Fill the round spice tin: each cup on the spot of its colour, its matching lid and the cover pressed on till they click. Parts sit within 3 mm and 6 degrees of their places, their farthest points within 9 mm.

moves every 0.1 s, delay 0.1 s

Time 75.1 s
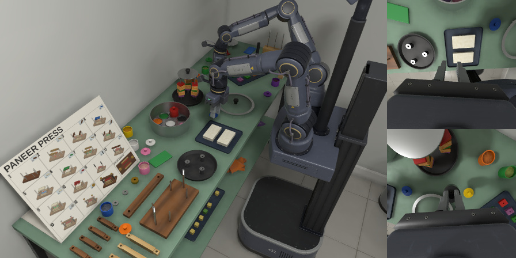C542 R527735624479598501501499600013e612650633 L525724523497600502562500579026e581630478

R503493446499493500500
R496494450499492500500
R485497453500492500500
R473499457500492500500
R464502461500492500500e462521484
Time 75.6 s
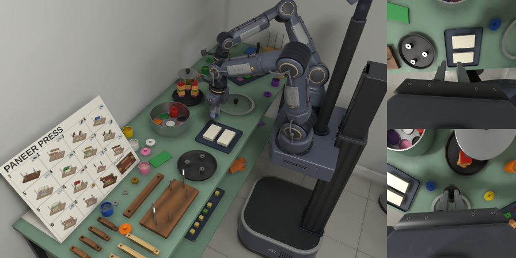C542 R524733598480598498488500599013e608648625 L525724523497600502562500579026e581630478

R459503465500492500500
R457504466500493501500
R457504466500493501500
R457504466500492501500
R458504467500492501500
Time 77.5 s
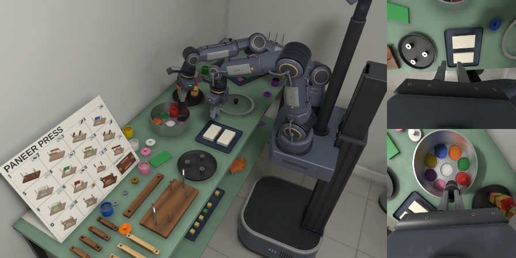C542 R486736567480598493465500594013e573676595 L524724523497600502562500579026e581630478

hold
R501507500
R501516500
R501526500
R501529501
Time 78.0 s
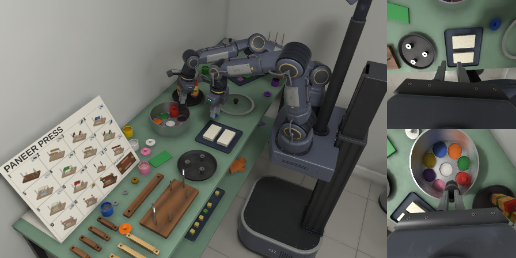C542 R486741567480598493465500594013e573677595 L524724523497600502562500579026e581630478

R501530501
R501525501
R502518500
R502512500
R502508500
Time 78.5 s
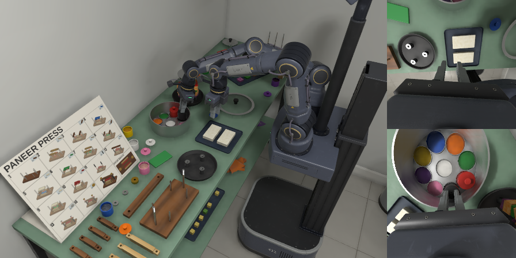C542 R486754567480598493465500594013e571682596 L524724523497600502562500579026e581630478

R501505500
R501503501
hold
R502499501
hold
R502499501500500500510
R502499501500500499509
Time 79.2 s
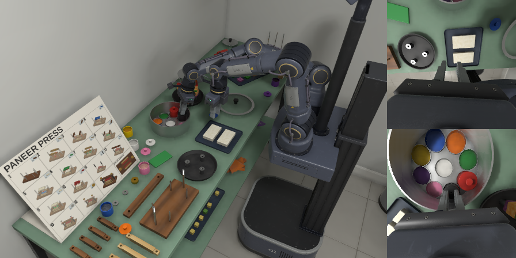C542 R486757567480598493465500594013e571683597 L524724523497600502562500579026e581630478

hold
hold
hold
hold
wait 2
R501495500 L504499503500501500500
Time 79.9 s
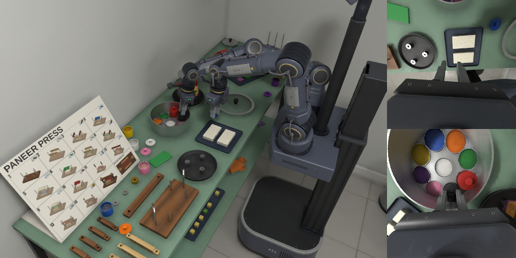C542 R486757567481598493465500594022e571684596 L524724523497600502562500579026e581630478

R501489500 L507500508501502500500
R502477501 L514502516501504500500
R504468503e505488504 L521503524501506501500
R509463507500501501500e509481511 L528504534501508502500
R517466514500503500500 L533505539501510502500
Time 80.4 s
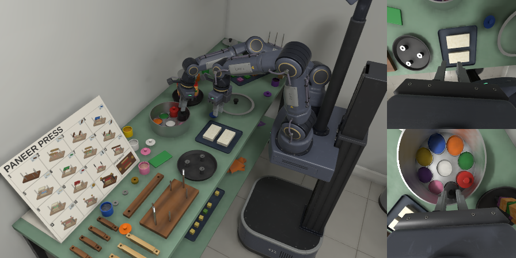C542 R487748568481598493465500594022e572680597 L529725529497600504566500575026e581630478

R527474524500504500500 L536506544501511501500
R536485532500505500500 L537506544502511501500
R542494536500505500500 L536506544502511501500
R545496538500505500500 L537506543502511501500
R546497539499506499500 L536506543502511501500
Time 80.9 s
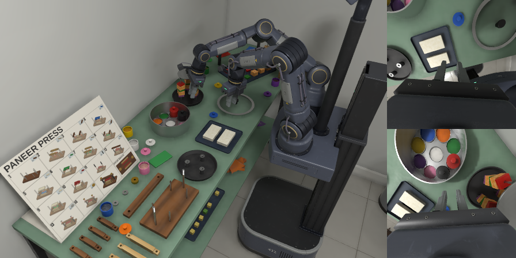C542 R500738580480598494471499596022e584664611 L546728550495600507579500562026e579630486

R545498538499506499500 L536506542502511501500
R545499538500506500500 L536507543502511501500
R545498538500506500500e540481524 L536509543502511501500
R545498538500505499500e541484522 L535512542503510501500
R545498539500505499500e542485518 L535514542503511501500
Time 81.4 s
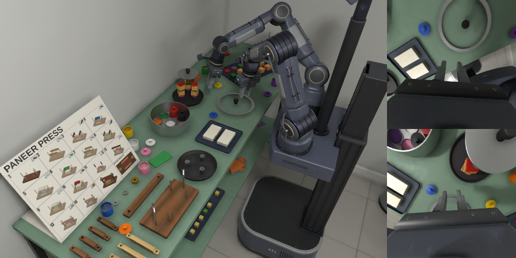C542 R523737600479598496482500598022e605651626 L564732573494599510589500545026e575631502

R545498538500506499500e542485513 L535515542502511501500
R545497538500506500500 L535515542502511500500
R544499538500506500500 L535516541503511500500
R544501537500506500500 L534516540503511500500
R544503537501505499500 L534516540503511501500
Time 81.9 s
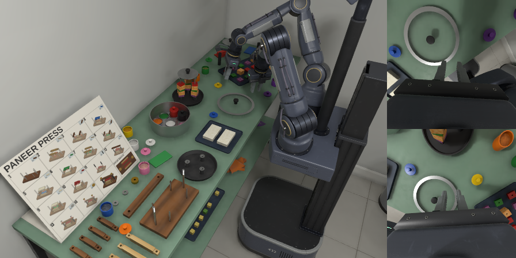C542 R546736621479598498492501600022e627643633 L582741595496599515596500527026e576636524

R544505537501505499500 L534515539502511501500
R544506537500506500500 L534515539502510500500
R544506537500506500500 L533515538503510500500
R544506537500506500500 L528513533503509500500
R544506537500506499500 L523510527502508500500
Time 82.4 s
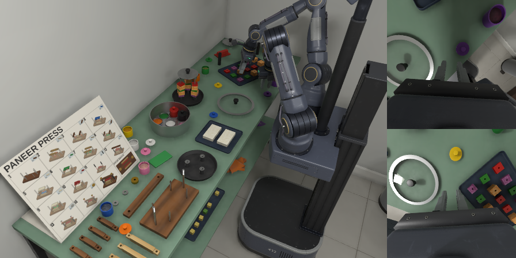C542 R569739640479598500502500600022e645638631 L599749616498598519600500509026e582645544

R543506536500506499500 L515506517501505500500
R543506537501506500500 L508503508501502500500
R544506537501506500500 L503501502
R544506537500505500500
R544506537500505500500
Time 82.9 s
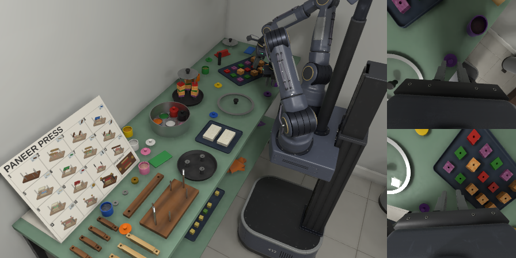C542 R591743660479598503513500599022e656636628 L607752625500598520600500501026e585650552

R543506536500506500500
R537505531501505499500
R530504525501504499500
R519502516
R511501508500502500500e505503504
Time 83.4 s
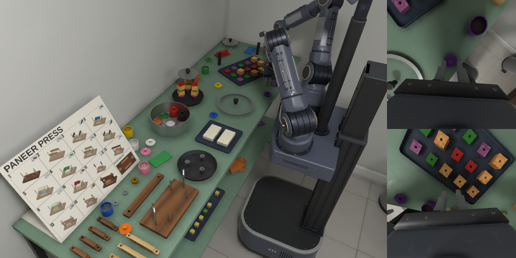C542 R611746678480598504521500598022e660637629 L607753625500598521600500501026e585650552

hold
hold
hold
hold
hold
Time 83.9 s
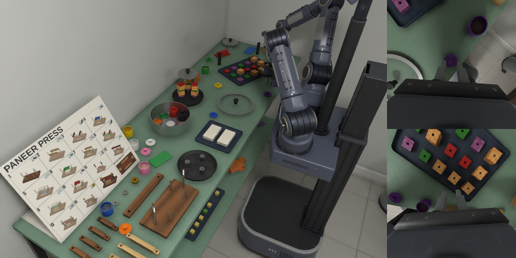C542 R614747680480598505523500597022e661638630 L607753625500598521600500501026e585650552

R500499498
R500499497 L500499498
hold
L500499498
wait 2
L499507499
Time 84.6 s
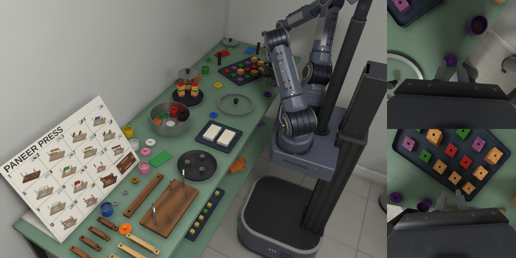C542 R613747680480598505523500597022e661638630 L606752624500598521600500501026e585650551

L499515499
L499522498
L499522499
L499520499
L500515499501500500474
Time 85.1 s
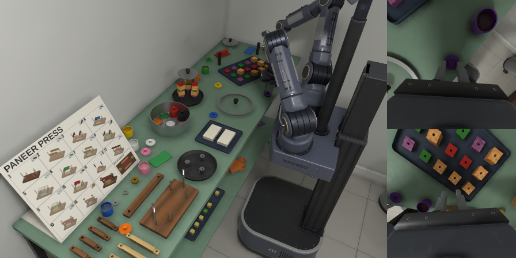C542 R614747680480598505523500597022e661638630 L606761624500598521600500501026e585653555

L501509498
L501504498
hold
L500500499
hold
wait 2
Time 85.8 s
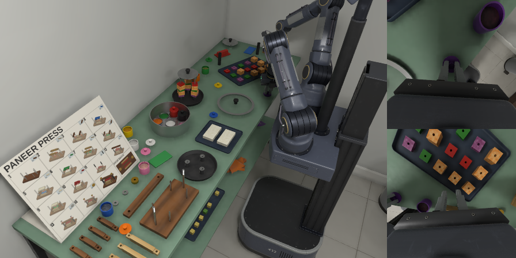C542 R614747680480598505523500597022e661638630 L606765624500598521600500501013e586655557

hold
R504498499500501500500 L500496499
R510497499500503500500 L501491499
R522496500500507500500 L502479502500501500500
R534496501501510500500 L505470506500502500500
R546497502500514500500 L511465515500503500500
R551498502500516500500 L517469525500505500500
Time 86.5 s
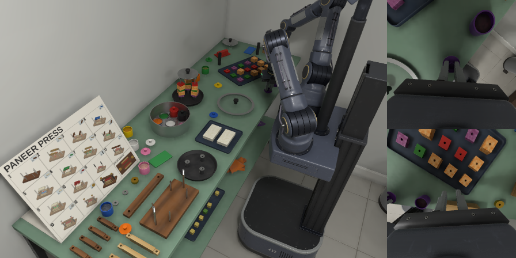C542 R622746680480598507532500595022e663636626 L606758626500598521600500500013e585653554

R549501502500516500500 L523477536500507500500
R541502501500513500500 L527486542500508500500
R527502501500508500500 L526494540500508500500
R516501500500505500500 L522496534501507500500
R507500499 L514498522501505500500
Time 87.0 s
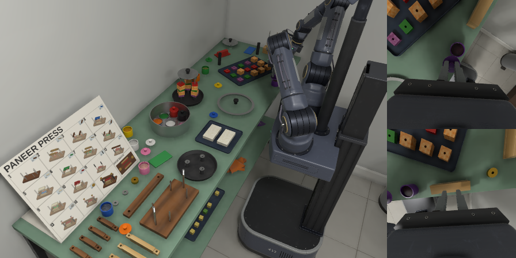C542 R643746682482598511553500585022e665633621 L618748644503598520599500488013e592661563

L508498512
L503499504
hold
hold
hold
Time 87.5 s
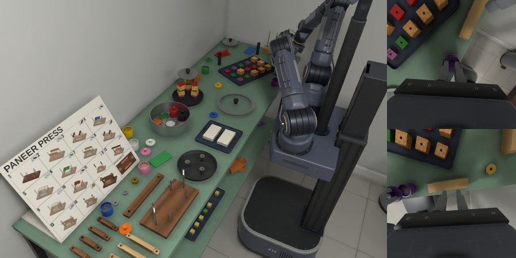C542 R645747682482598511555500584022e665633621 L622747650504598520599500483013e596667567

hold
L500506498
L500514498
L500517498
L500516498
L500513498
L500510498
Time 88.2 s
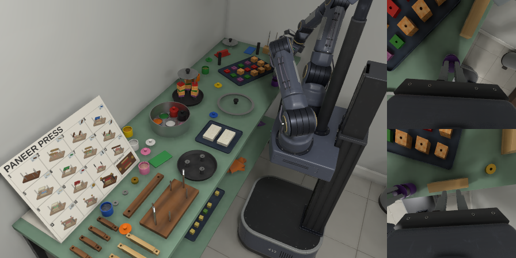C542 R645747682482598511555500584022e665633621 L621753650503598520599500483013e596669568

L500509498
L501511498
L501512498
L501516496e497509504
L500520496
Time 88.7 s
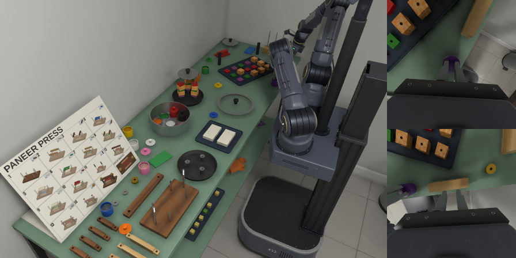C542 R645746682482598511555500584022e665633621 L621757650504598522599500484013e596670569

L500522496
L500523496
hold
hold
L500519496
L500513496
